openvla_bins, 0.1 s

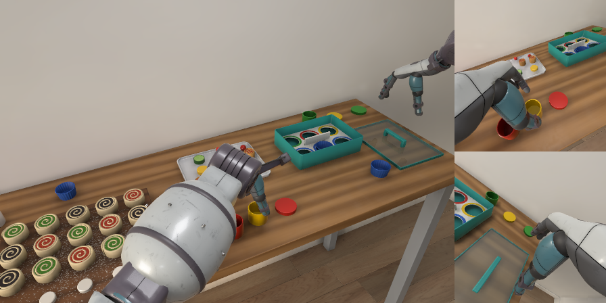R 594 -169 1158, 4 81 58, -47 -50 73, 119, tips 21 -14 152, 30 130 154, 6 130 155. L 77 117 860, 37 69 62, 31 54 -79, 43, tips 22 -14 154, 22 -102 155, 9 -54 93. Camera 676, -5 -81 -58

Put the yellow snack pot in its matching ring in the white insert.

128 128 128 128 128 128 255 128 128 128 128 128 128 128 128 128 128 132 131 128 128 128 84 128 126 128 128 130 128 128 128 128
